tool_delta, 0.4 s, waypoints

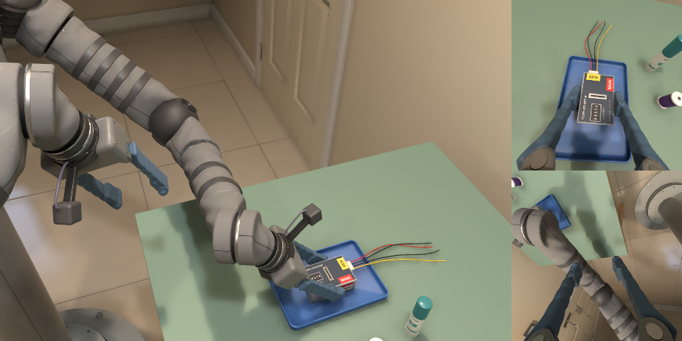R -172 535 510, 27 90 35, -94 32 -9, 61. L 142 776 519, 64 74 21, 31 0 -95, 59. Camera 807, 1 69 72, 100 -1 0

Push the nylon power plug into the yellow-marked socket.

L500500500500500500521
